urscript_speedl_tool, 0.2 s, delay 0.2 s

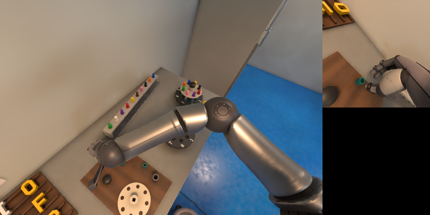R -184 565 185, 0 100 0, -81 0 58, 18, tips 13 24 105, 20 55 105, 6 55 105, -8 34 55. Base. Camera 630, 6 79 61, 100 -8 0

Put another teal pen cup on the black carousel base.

speedl(in_tool([-0.002, -0.004, 0.000, 0.02, -0.01, -0.03]), a=5)
rq_move(197)
set_thumb([0.000, 0.000, 0.000])
set_index([0.000, 0.000, 0.000])
set_middle([0.000, 0.000, 0.000])
set_ring([0.000, 0.000, 0.000])
set_base([0.000, 0.000, 0.00])
